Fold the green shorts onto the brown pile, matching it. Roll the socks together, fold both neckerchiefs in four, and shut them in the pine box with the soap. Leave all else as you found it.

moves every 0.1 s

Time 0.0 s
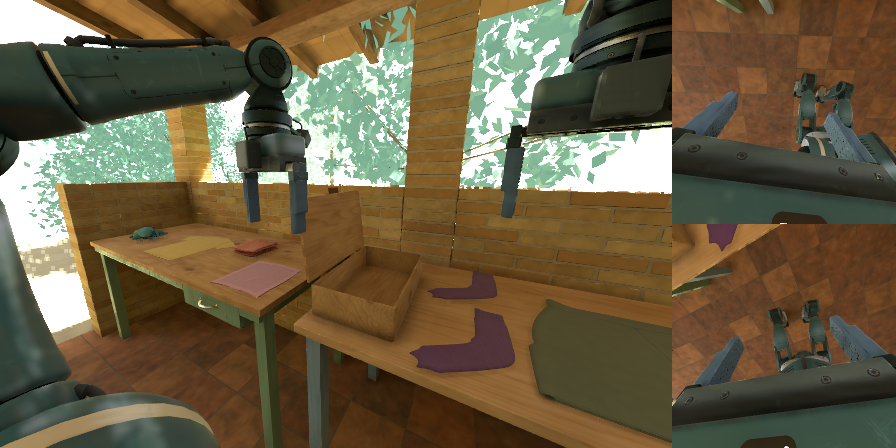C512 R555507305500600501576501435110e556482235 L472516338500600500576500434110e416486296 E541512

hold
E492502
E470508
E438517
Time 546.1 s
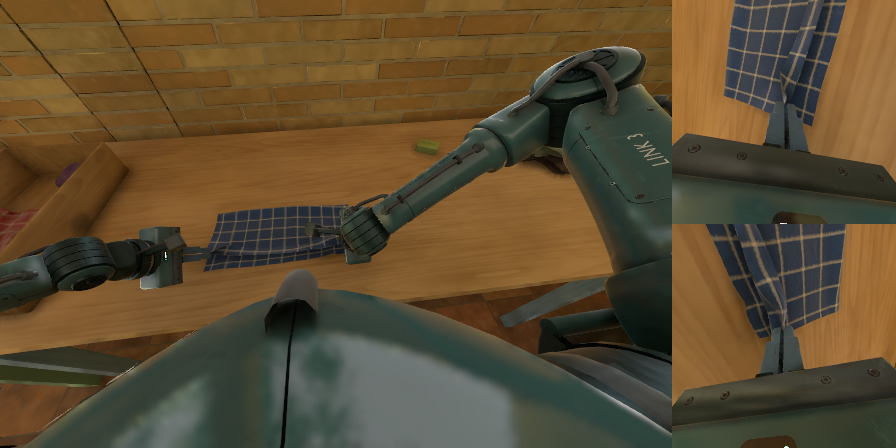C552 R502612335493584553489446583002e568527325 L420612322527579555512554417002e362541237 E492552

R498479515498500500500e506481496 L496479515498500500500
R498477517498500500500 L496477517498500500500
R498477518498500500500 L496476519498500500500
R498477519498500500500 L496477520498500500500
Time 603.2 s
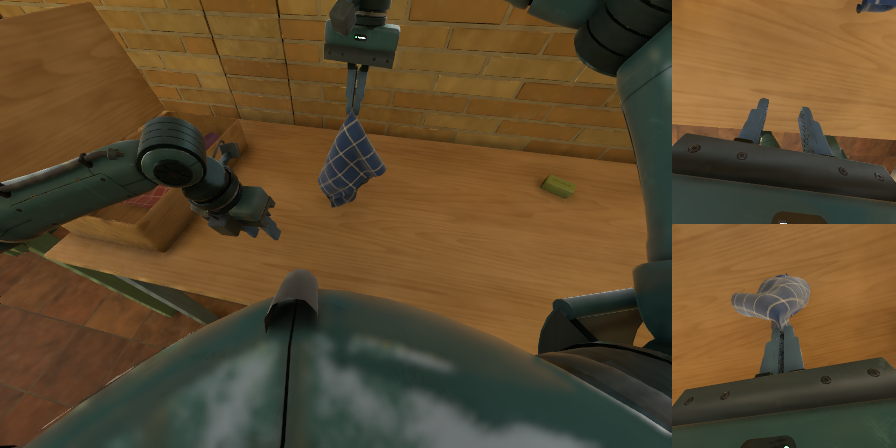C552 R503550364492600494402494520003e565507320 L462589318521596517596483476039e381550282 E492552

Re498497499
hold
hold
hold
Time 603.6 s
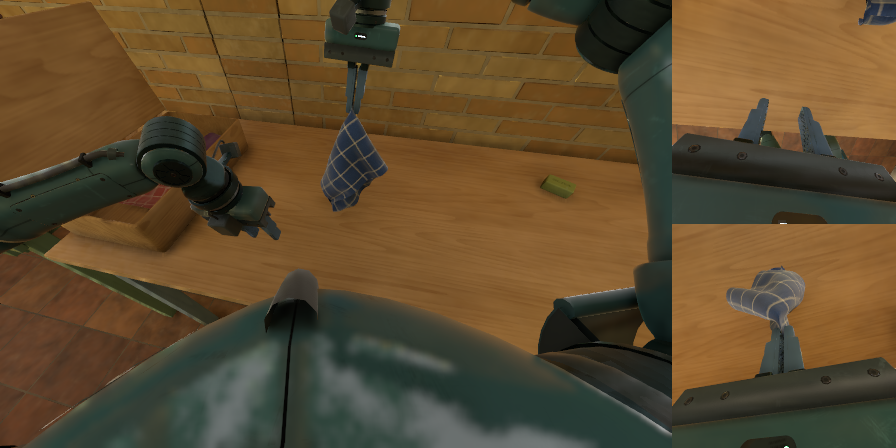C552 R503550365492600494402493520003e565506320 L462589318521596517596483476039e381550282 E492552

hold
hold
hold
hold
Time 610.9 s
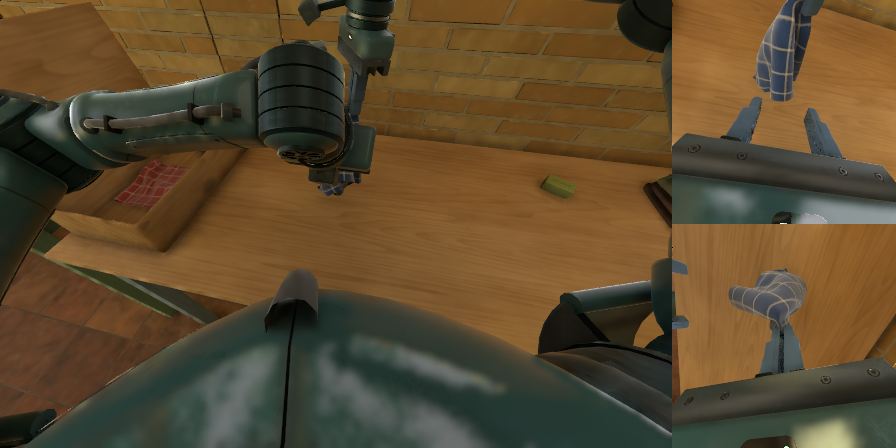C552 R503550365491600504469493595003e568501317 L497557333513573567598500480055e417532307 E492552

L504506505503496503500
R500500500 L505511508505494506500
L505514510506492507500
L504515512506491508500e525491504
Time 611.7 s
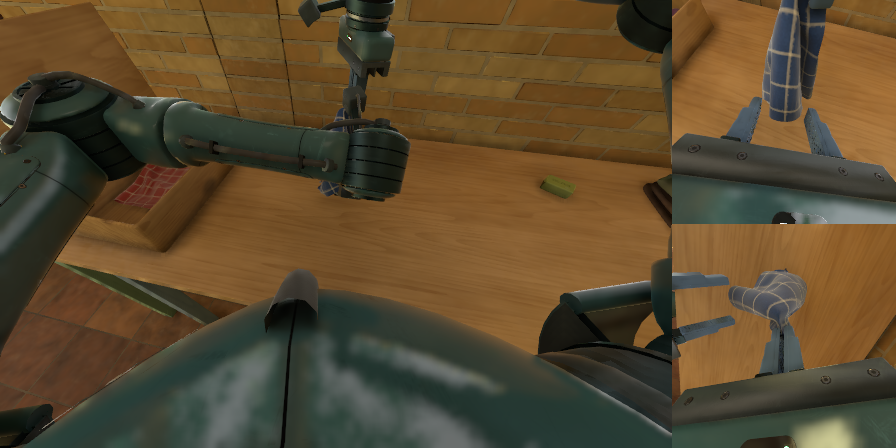C552 R503550365491600504469493595003e568501317 L499569344488563577598518501055e431529309 E492552

L496513518502497502500
L495511514
L496507510501499501500
L497504506
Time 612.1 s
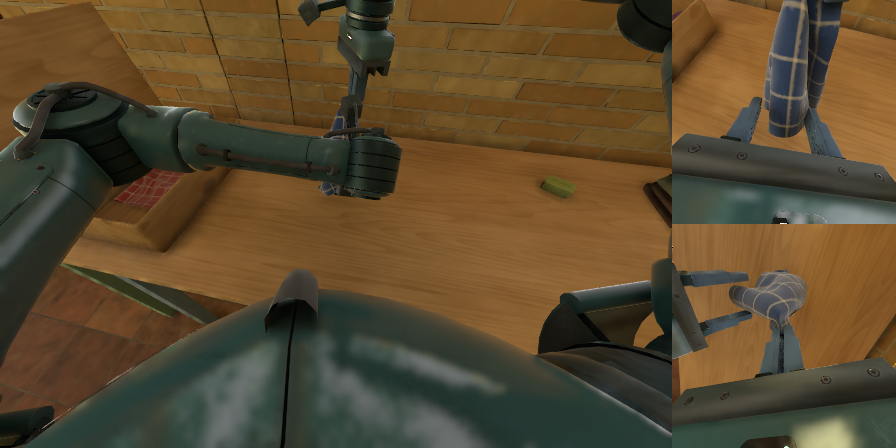C552 R503550365491600504469493595003e568501317 L498573350484561577598520504055e431531309 E492552

hold
hold
hold
hold
hold
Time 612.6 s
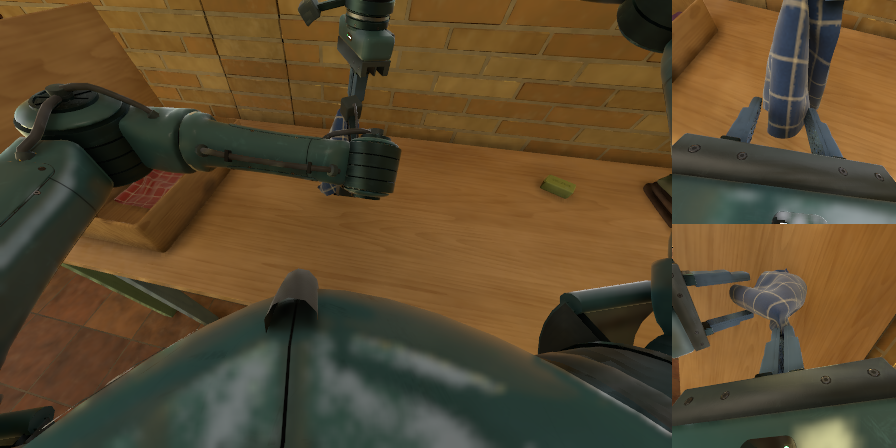C552 R503550365491600504469493595003e568501317 L497573350484561577598520504055e431532309 E492552

L500499502501500500485
L500499503501500500467
L500499502500500500500
hold
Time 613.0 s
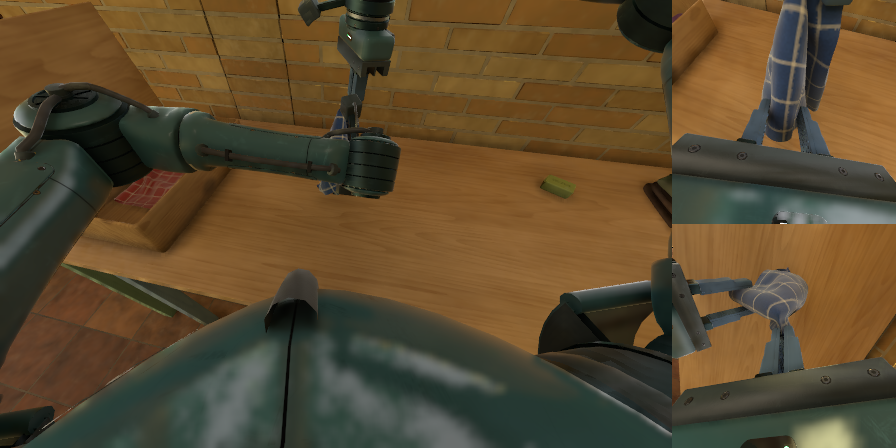C552 R503550365491600504469493595003e568501317 L497573350484561578598520504030e431531309 E492552

hold
hold
hold
L500500500500500500490
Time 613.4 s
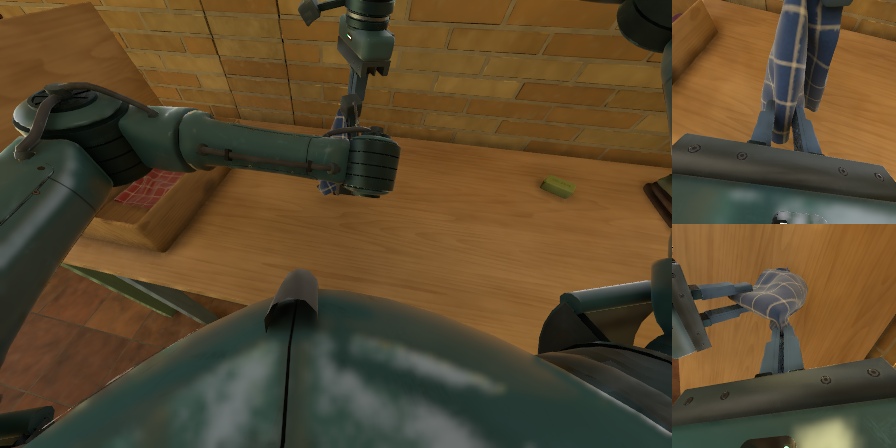C552 R503550365491600504469493595003e568501317 L497573350484561578598520504022e431531309 E492552

L500500500500500500490
L500500500500500500490
L500500500500500500493
L500500500500500500494
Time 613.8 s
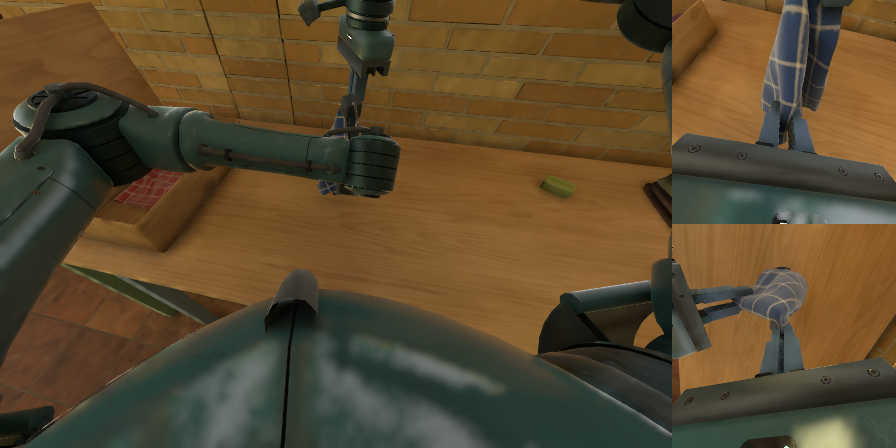C552 R503550365491600504469493595003e568501317 L497573350484561578598520504012e431531309 E492552

L500500500500500500494
hold
hold
hold
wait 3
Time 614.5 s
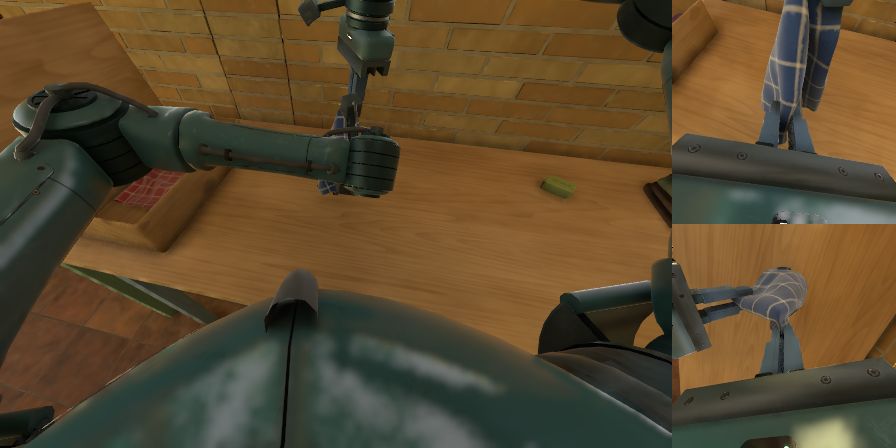C552 R503550365491600504469493595003e568501317 L497573350484561578598520504011e431531309 E492552

R503499500500499500500 L502498499498501500500
R507499500500497501500 L505495498496503501500
R511498500500495501500 L508492497494504501500
R515498500500493501500 L511489497492505501500
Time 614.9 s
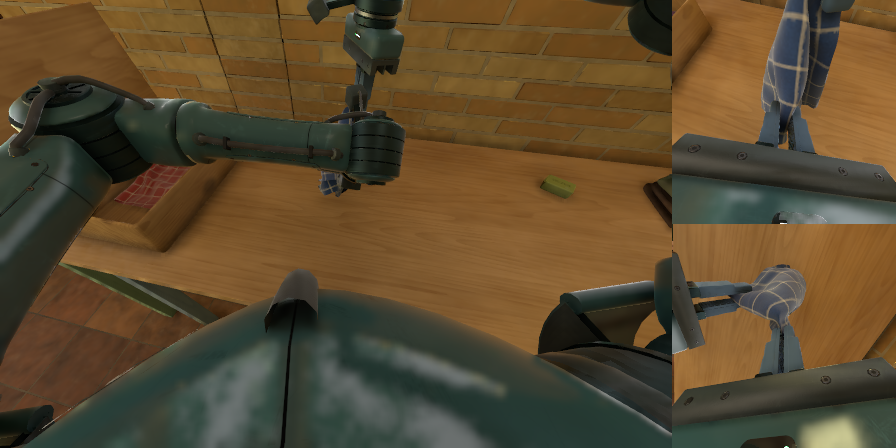C552 R506549365490599504464493593003e571501317 L500570350487566574598521498011e432530309 E492552

R519497500500492502500e517500494 L513486496490507502500
R521497499500491502500 L515484494489508503500
R522496499500491502500 L516484493489509503500
R522496500500490502500 L515484494489508502500
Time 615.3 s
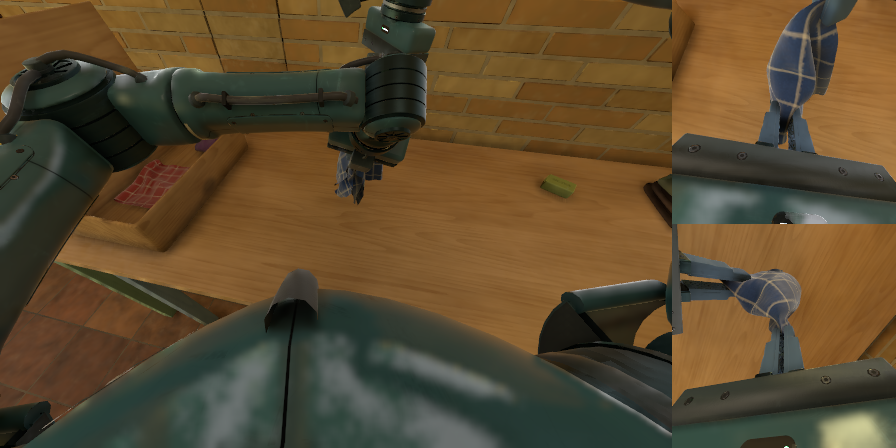C552 R516547365486599503452491587003e579502314 L506563347492577564596523483011e435526309 E492552

R522497500500490501500 L514484495488508502500e510488499
R521497499500490501500 L514483494488508502500
R521496499500490502500 L515483494488508502500
R522496500500491502500 L515484494488508503500
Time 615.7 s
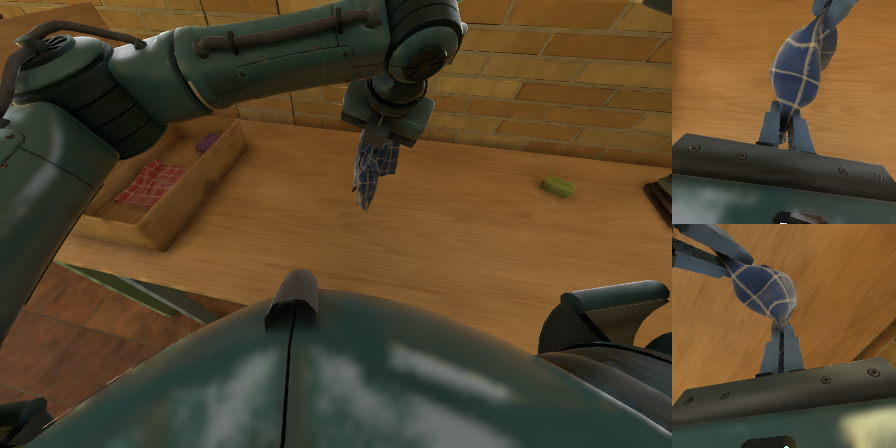C552 R525546364484599501439490579003e586504312 L513557345497587549592522468011e440522309 E492552

R522497500500491502500 L514483494489509503500
R522497500500490502500 L514483493489509502500
R521496499500490502500e512502493 L514483493488508502495e518484495
R521496500500491501500 L514483494489507503495e519479492
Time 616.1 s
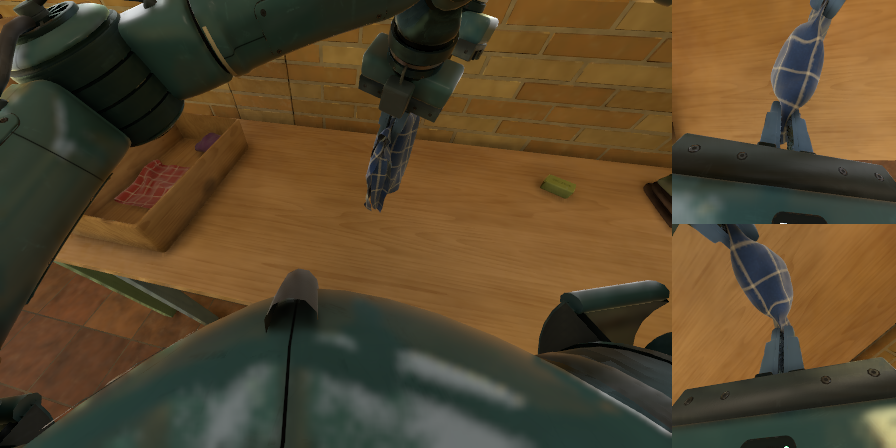C552 R534545364481598498429488569003e592506309 L519549342498594533586518453009e447517307 E492552

R520496500500491501500 L513485494490507502500e518479492
R517497500500492501500 L510487495491507502500e516482492
R513498499500494501500 L507490497493505501500e512485493
R509499499500496501500 L505493497496503501500e510491495
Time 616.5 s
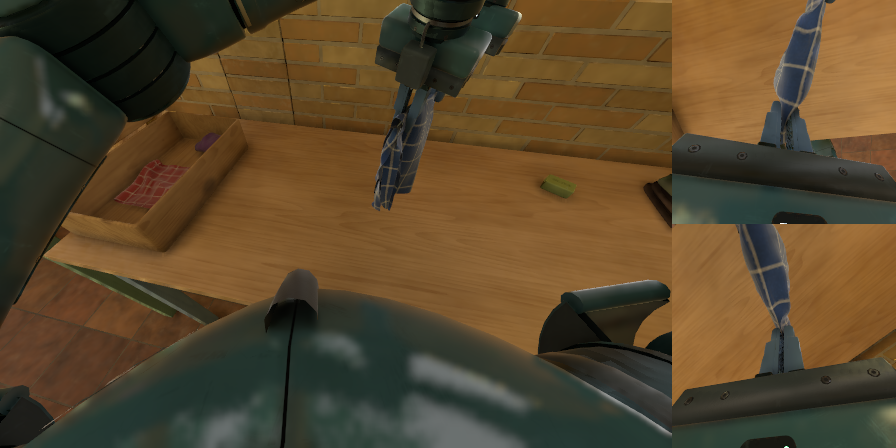C552 R541543364480598496422486562003e595507307 L523544340498598522581514443009e454509304 E492552

R504499500 L503496499498501500500e504495497
Le501498499
L500500500500500500500
hold
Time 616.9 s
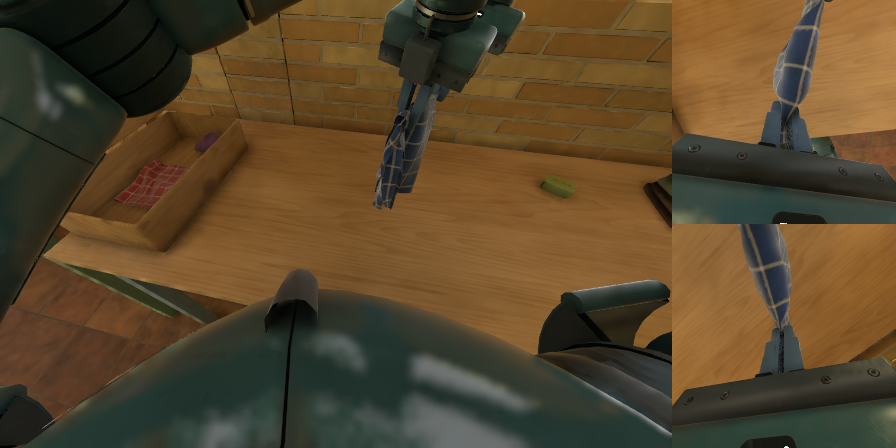C552 R542543364479598496422486561003e596507307 L523543340498598521581514443009e456508303 E492552

hold
hold
hold
hold
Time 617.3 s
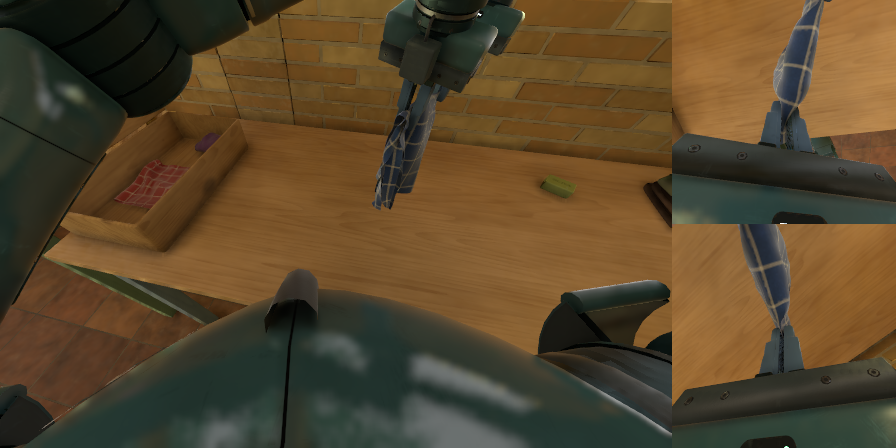C552 R542543364479598496422486561003e596507307 L523543340498598521581514443009e456508303 E492552

hold
B500501501
B502504503
B504510507
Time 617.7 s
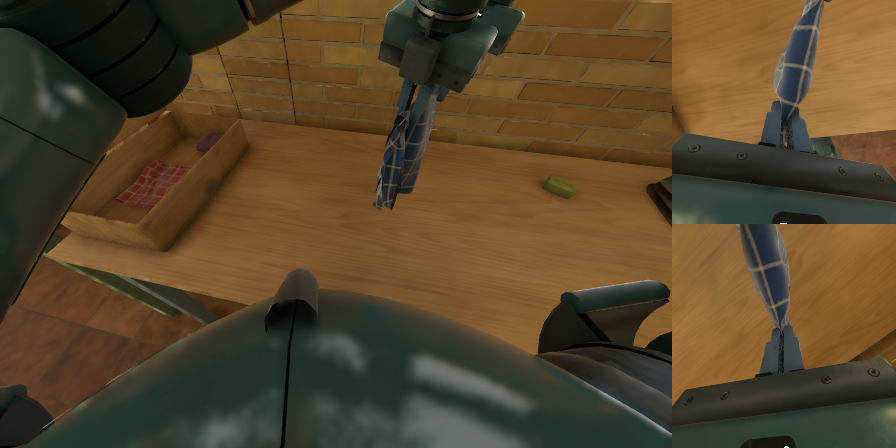C552 R541543364479598496422486561003e596507307 L523543340498598521581514443009e456508303 E492552

B507517512
B509522516
B511527519
B512531522
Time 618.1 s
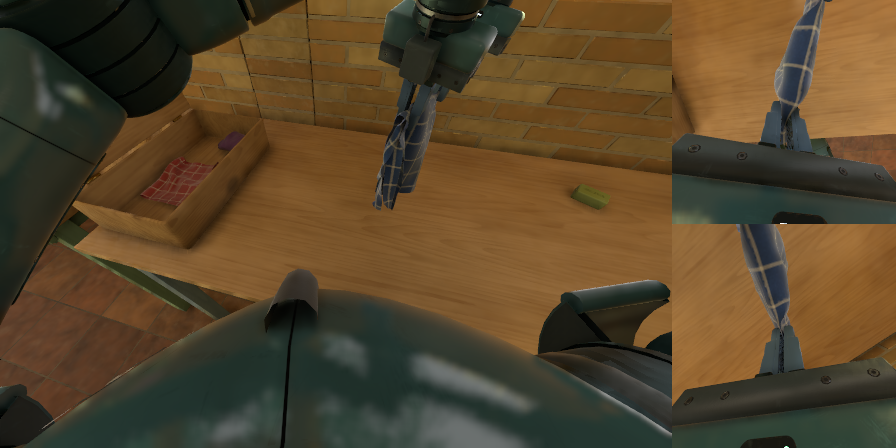C552 R541543364479598496422486561003e598507306 L523543340498598521581514443009e458508303 E492552

B513534524
B514535526
B514536526
L500500500 B514536526
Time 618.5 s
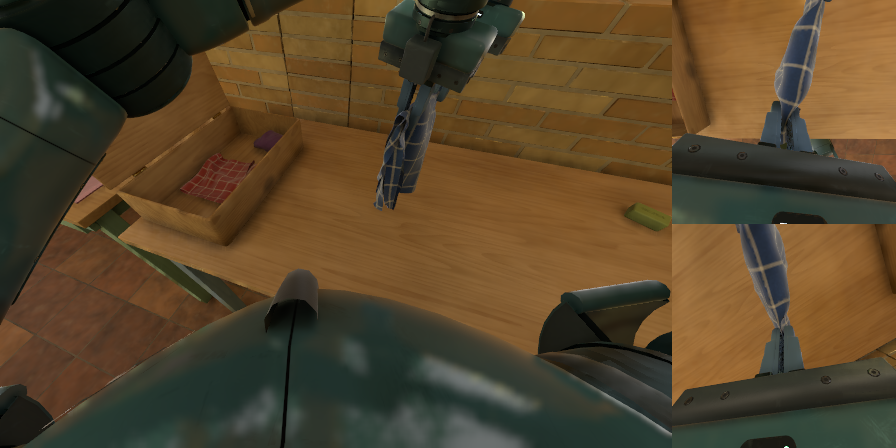C552 R542543364479598496422486561003e599507306 L523543340498598521581514443009e458508303 E492552

B514534525
B513531523
B511527520
B509523517
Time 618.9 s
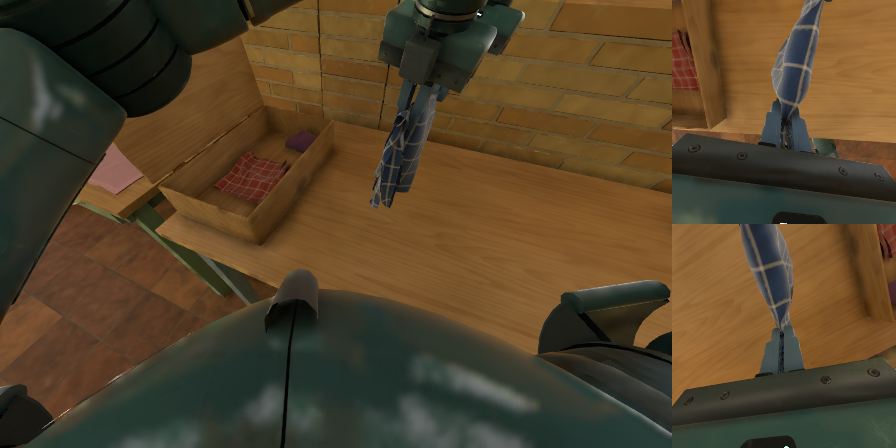C552 R542543364480598496422486561003e598507306 L523543340498598521581514443009e458508303 E492552

B507518513
R501500500 B505513509
B503506505
B503503503
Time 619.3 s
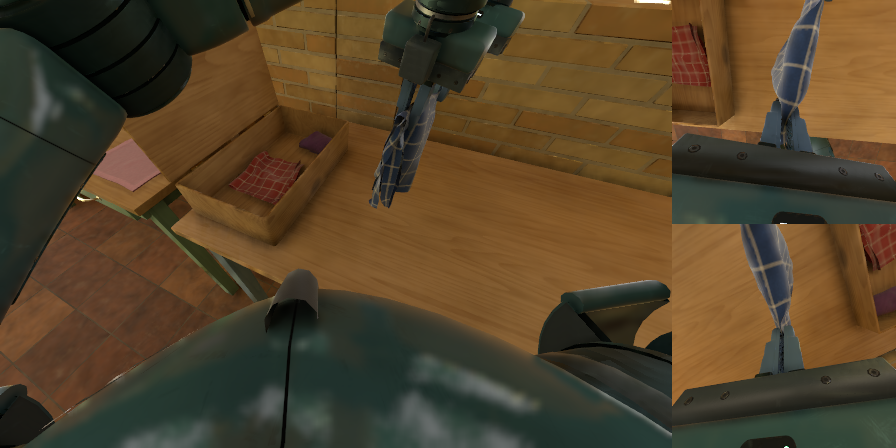C552 R542543364480598496422486561003e596507307 L523543340498598521581514443009e456508303 E492552

B507507506
B514514513
B521522521
B527528526
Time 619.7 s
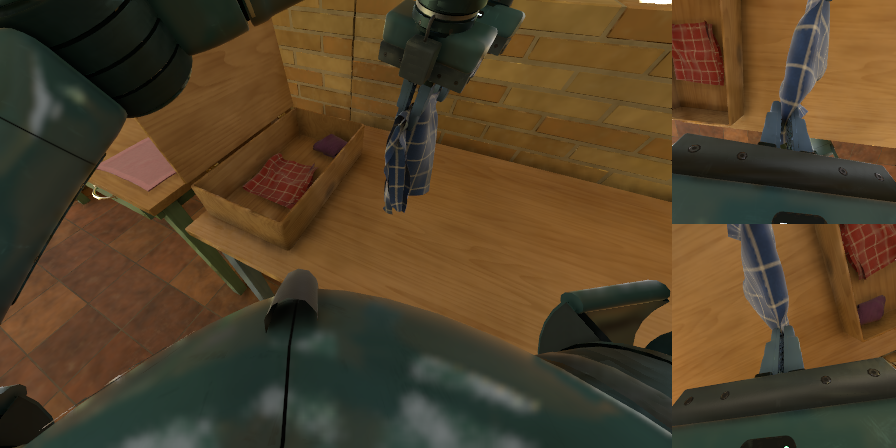C552 R542543364479598496422486561003e598507305 L523543340498598521581514443009e458508303 E492552

B531532529
B533534531
B534535533
B533534532
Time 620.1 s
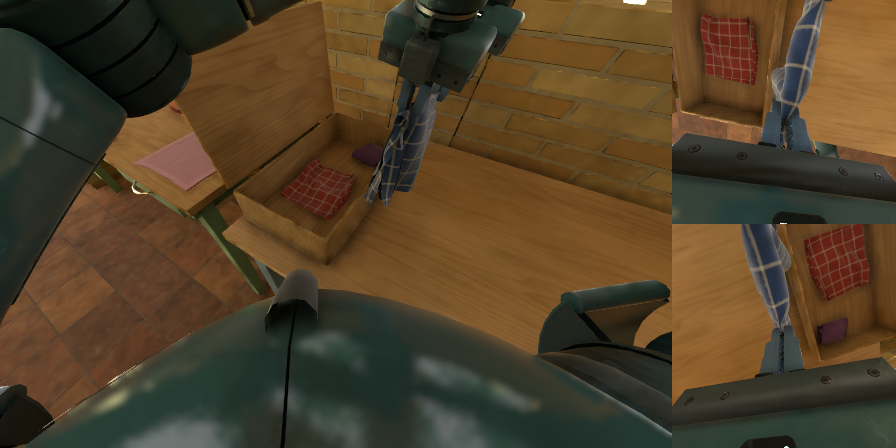C552 R542543364480598496422486561003e599507304 L523543340498598521581514443009e459508302 E492552

B531532529
B527528525
B521522521
B515515515
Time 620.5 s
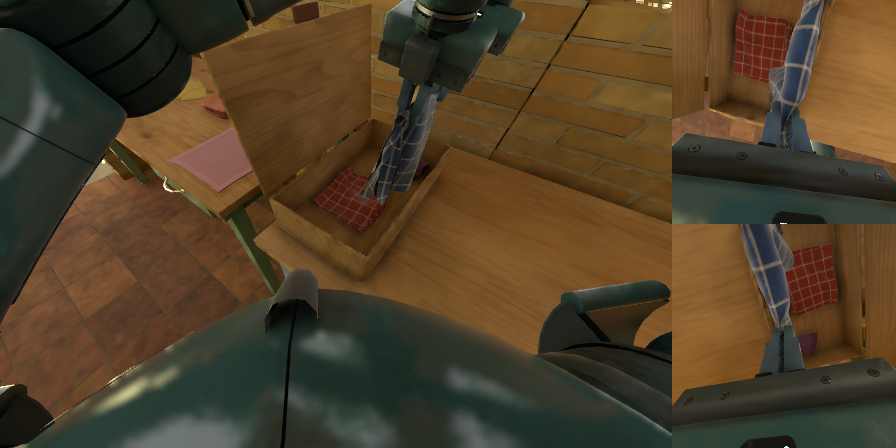C552 R542543364480598496422486561003e598507306 L523543340499598521581513443008e457508303 E492552

B508508508
hold
hold
hold
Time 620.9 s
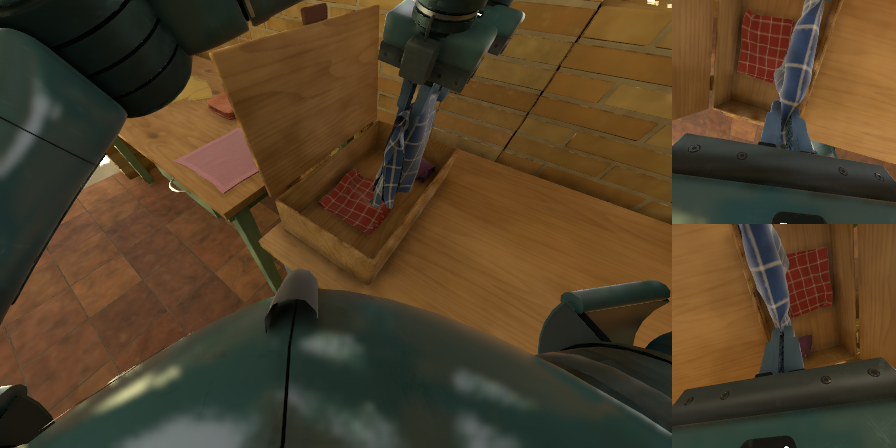C552 R542543364479598496422486561003e596507307 L523543340498598521581514443008e455508304 E492552

hold
hold
hold
hold
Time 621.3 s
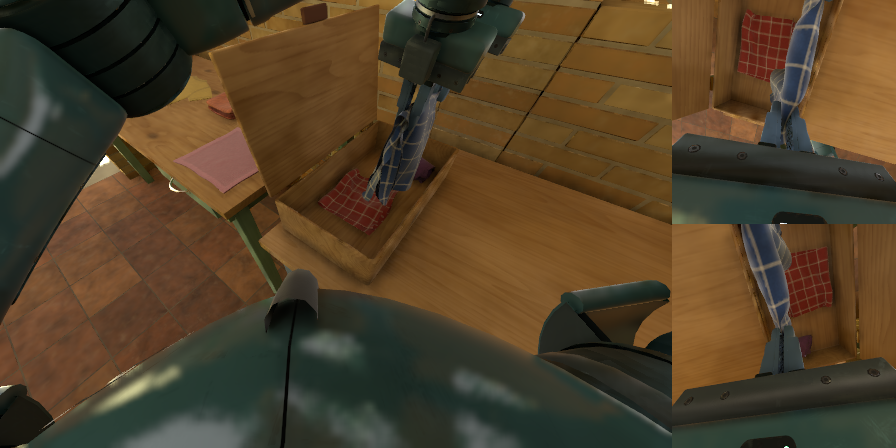C552 R542543364479598496422486561003e596507307 L523543340498598521581514443008e456508303 E492552

hold
hold
hold
hold
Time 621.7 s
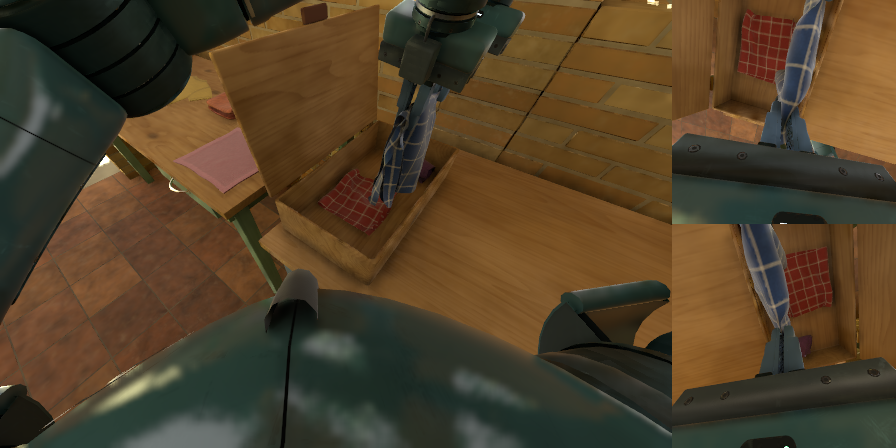C552 R542543364479598496422486561003e596507307 L523543340498598521581514443008e456508303 E492552

hold
hold
hold
hold
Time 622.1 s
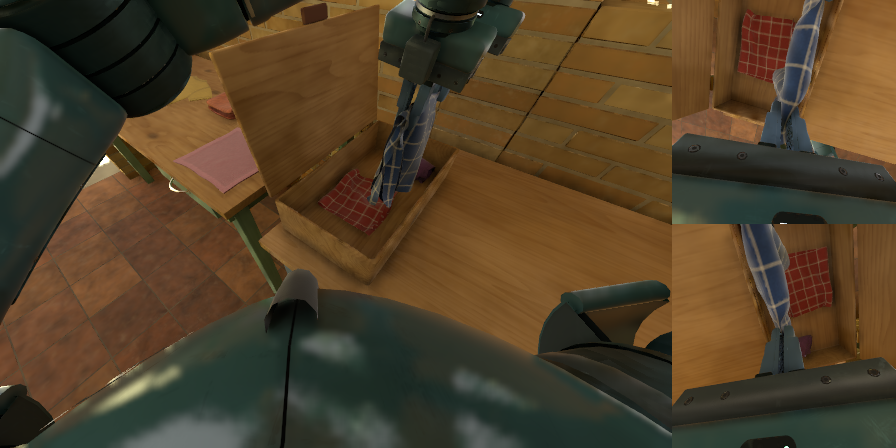C552 R542543364479598496422486561003e596507307 L523543340498598521581514443008e456508303 E492552

hold
hold
hold
hold
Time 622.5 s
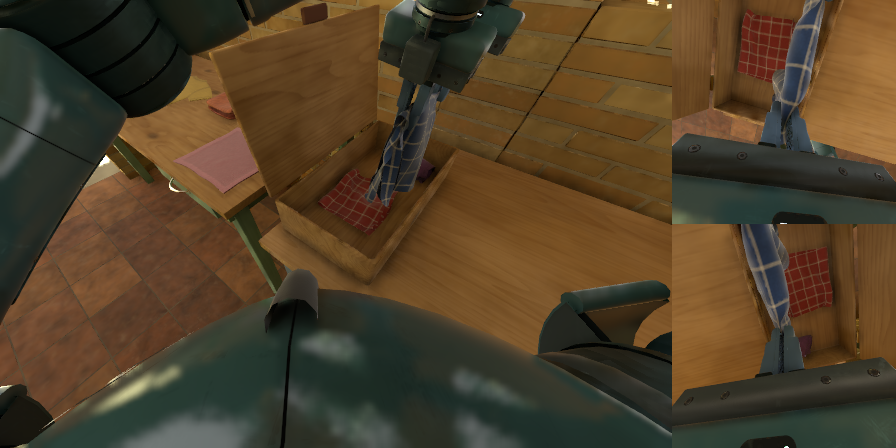C552 R542543364479598496422486561003e596507307 L523543340498598521581514443008e456508303 E492552

hold
hold
hold
hold
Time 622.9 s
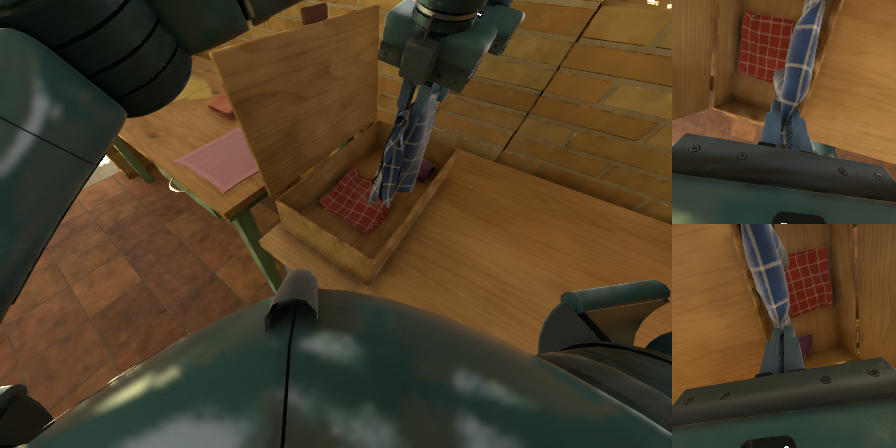C552 R542543364479598496422486561003e596507307 L523543340498598521581514443008e456508303 E492552

hold
hold
hold
hold
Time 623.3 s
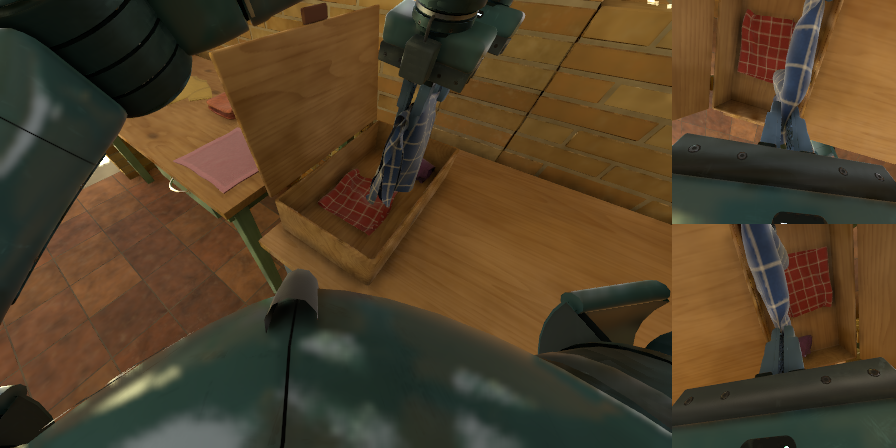C552 R542543364479598496422486561003e596507307 L523543340498598521581514443008e456508303 E492552

hold
hold
hold
R501502501502500500500 L500502501
R501505502504500499500 L501505502500500501500
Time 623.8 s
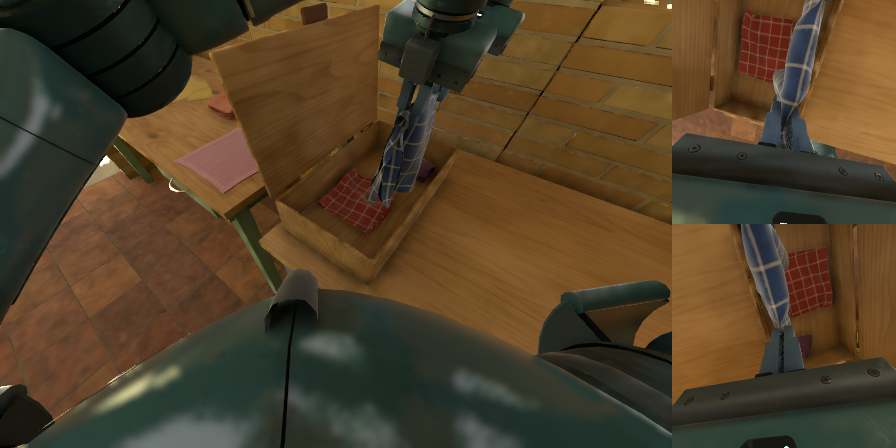C552 R542544365479598497422486561003e597507307 L523544340498598521581514443008e456508303 E492552

R502510503506500499500 L502510502499500502500
R504513504507501499500 L502512503499500502500
R504514505508501499500 L502513504500501502500
R503513506509500498500 L502513504500501502500
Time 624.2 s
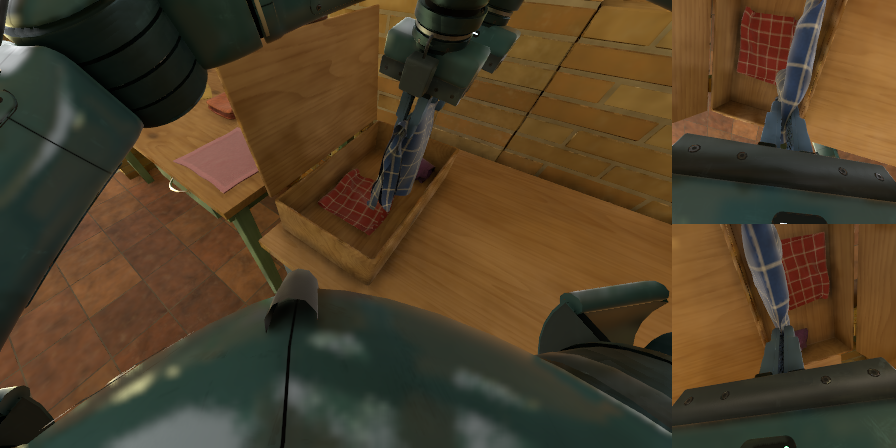C552 R543548366481598507422481560003e600509305 L524548341496598520580515442008e458510304 E492552

R503513505509500498500 L501513504499500502500
R504513505508501499500 L501512504499500502500
R503510504507501499500 L502510503
R502507503505500499500 L501507502500500501500
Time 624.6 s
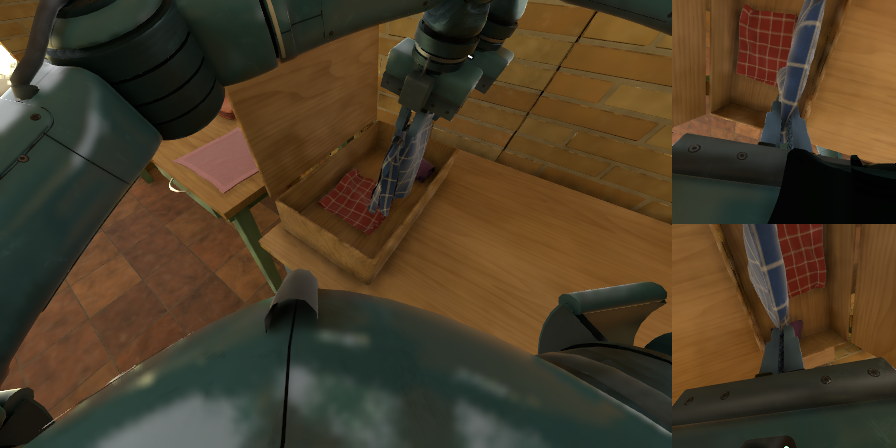C552 R544554368483597519422475558003e604512303 L525554343493598519579517442008e460513304 E492552

L500503501
hold
hold
hold
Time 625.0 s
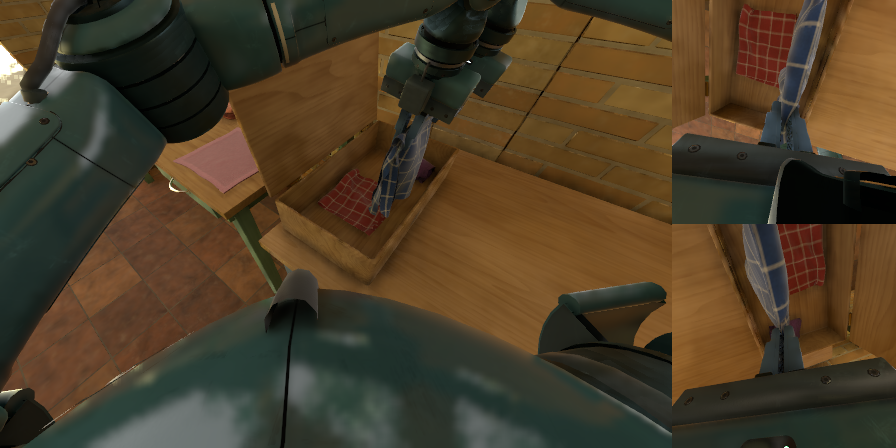C552 R544554369483596521422474557003e604512302 L525554343492598519580517442008e461514304 E492552

hold
hold
hold
hold
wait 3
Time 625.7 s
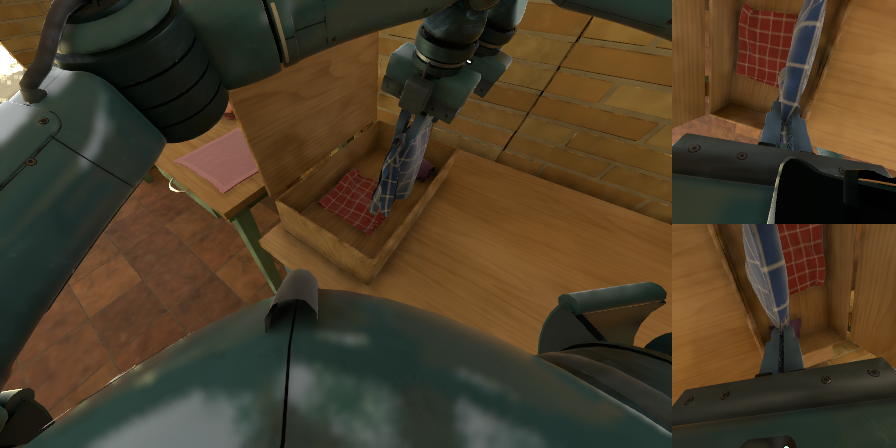C552 R544554369483596521422474557003e604512302 L525554343492598519580517442008e461514304 E492552

R501504500 L500504499
R501509499 L501509499
R502515499 L501514499
R502519499e503505499 L501518499
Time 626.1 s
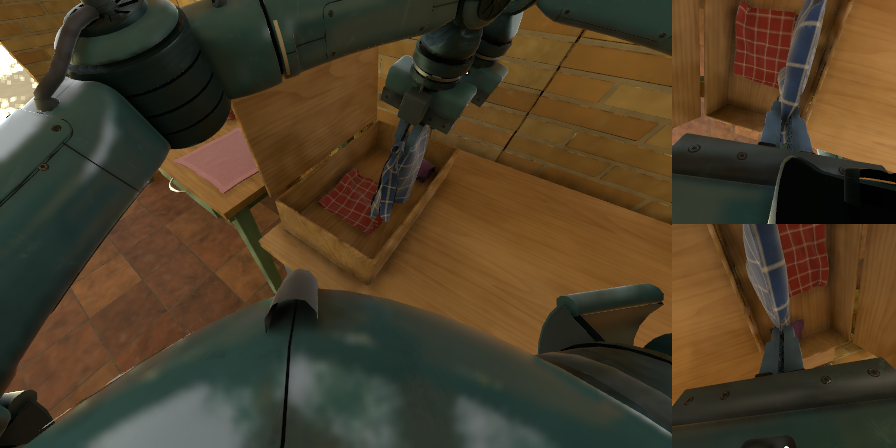C552 R545559368483596521422474557003e605514302 L525559343493598519580517442008e461515304 E492552

R501523499e503505499 L501523499
R500525500e503506499 L500526500
R498527502501500501500 L498526502501500501500
R496526504502500502500 L496526504502500502500
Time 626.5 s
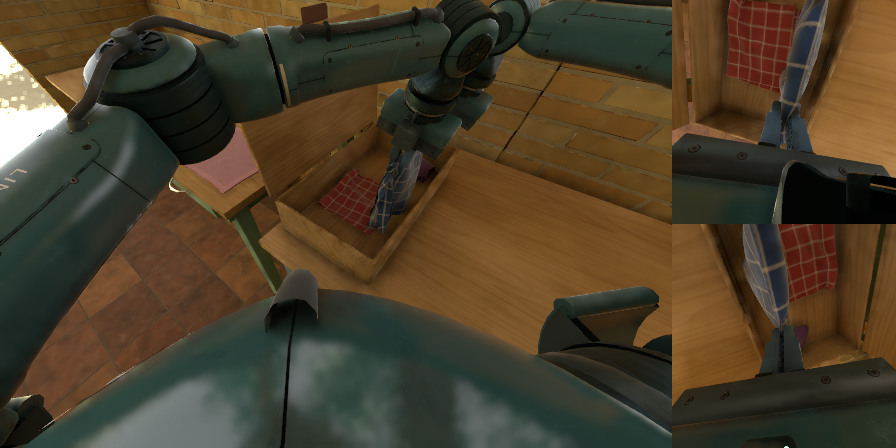C552 R544570369483596521422473557003e606517302 L525570343491598520579519442008e459521306 E492552

R493524507502500502500 L492524506502500503500e497506502
R490521510502500502500 L489521509502500504500e495505501
R485518512503500503500 L485518512503499504500
R483517514503499504500 L483517514503499504500
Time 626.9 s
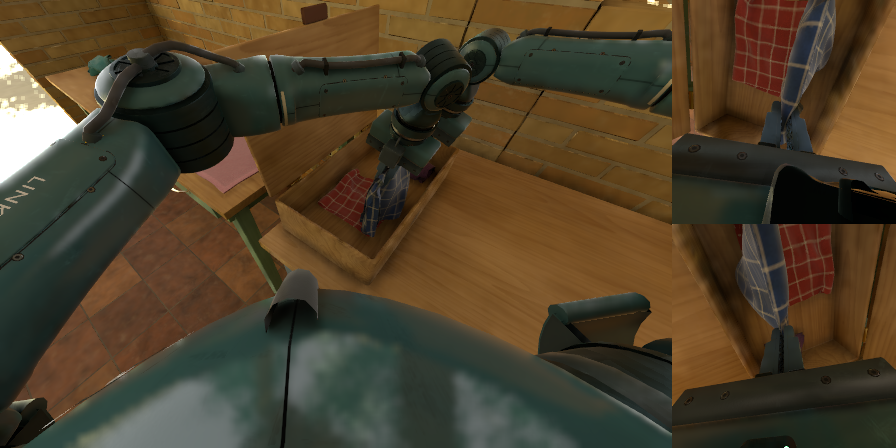C552 R539579373479595525423468556003e604520305 L520579348486596523579525444008e458524307 E492552

R482516515503499504500 L482516514503500504500
R483516515503500503500 L482516514503500504500
R484517514503500503500 L483517513503499504500
R484518513503500503500 L484517514503499504500
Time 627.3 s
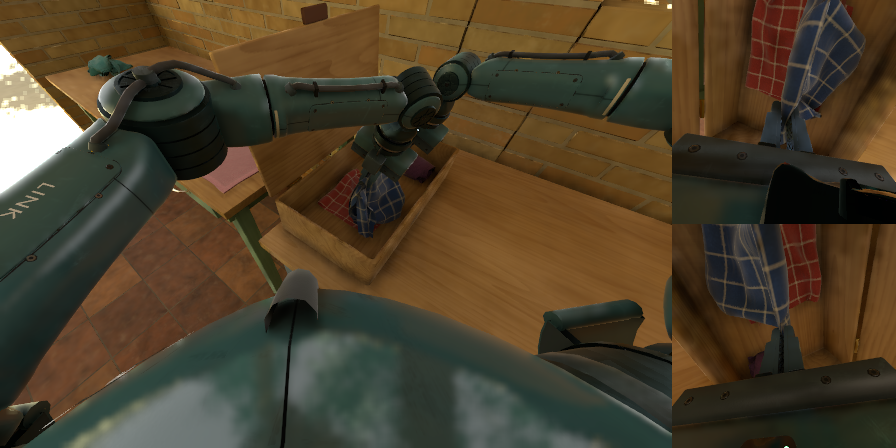C552 R532586379474592528425462554003e599524310 L512586354480594527577532445008e455527308 E492552

R485518513503500503500 L484518513503500504500
R485518513503500503500e488506509 L484518512503500504500
R485519513503499503500 L485518512503500503500
R486519512503500503500 L486519511503499503500
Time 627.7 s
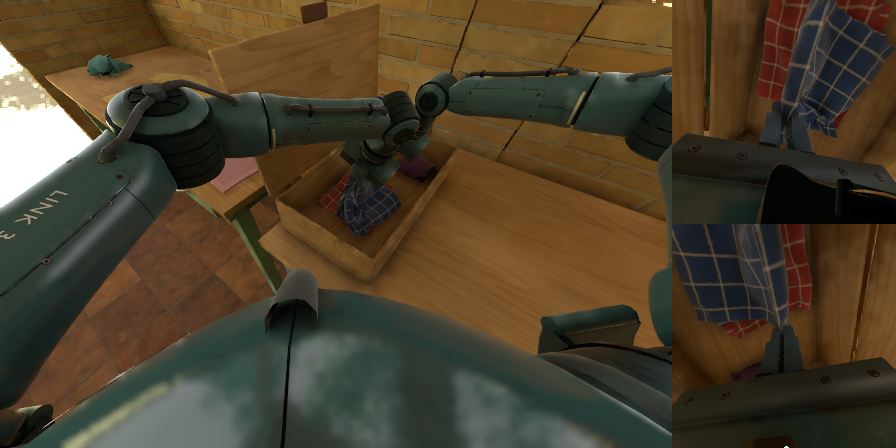C552 R525594385469590531426457552003e594527314 L506594359475592531576538447008e453531309 E492552

R487520511502500503500 L486520511503499503500
R487520511502500503500 L486520511503500503500e499506501
R489519510502500502500 L488518510502500503500
R491516509502500501500 L491516508501500502500
